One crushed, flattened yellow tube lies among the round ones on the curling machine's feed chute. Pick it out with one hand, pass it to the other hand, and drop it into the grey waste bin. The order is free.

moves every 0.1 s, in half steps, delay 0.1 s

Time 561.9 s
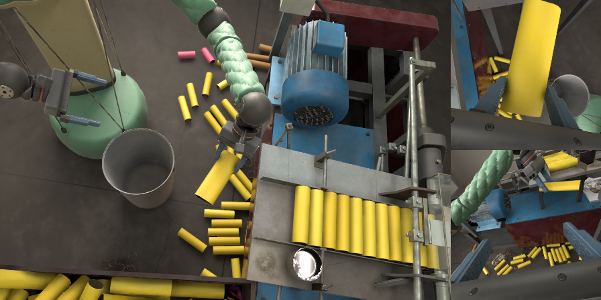C567 R433721370588547503502503400109e262712346 L514753344473588461417499555059e506751481

R507606496485482524500e538390437 L429560554496524496500
R507596496486482523500e550390439 L436558550496522496500
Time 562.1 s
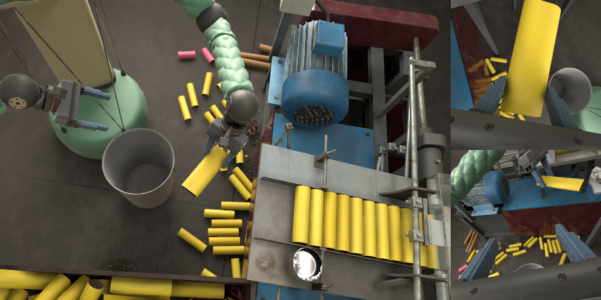C567 R434732369583555506508499400086e265701340 L507759350471588462422501563059e504754488

R506590494488482521500e560398446 L442556547496520496500
R504580496489484520500e567404453 L449550542497516494500e488514541
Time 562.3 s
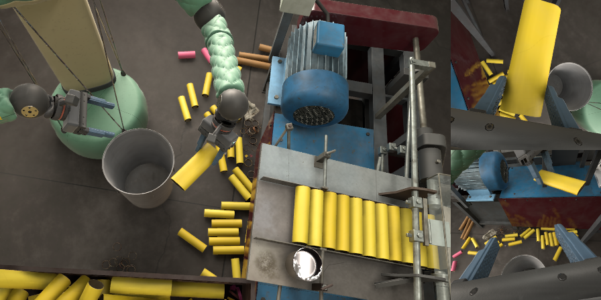C567 R435742368579561509515495401086e271691335 L501766355470588463427504568059e502756495

R506574497491486519500e577406457 L451546539498514496500e490510537
R506572497491486519500e590402461 L451546539498514496500
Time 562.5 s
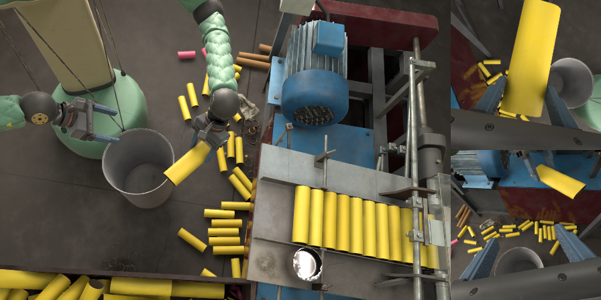C567 R436751368574567511521492402086e278682331 L496771359470588464431506572059e501757500

R507574496489486517500e598406467 L451548536497516497500
R507576496489486517500e611408473 L451552539496516496500
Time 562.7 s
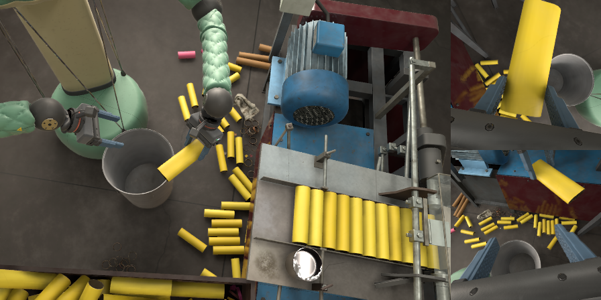C567 R437759367569571512526490404086e287673327 L491776362469588465435507576059e499758505

R508584494489486520500e630408480 L449556542496516496500
R510590493488484521500e654404490 L443562545497518494500
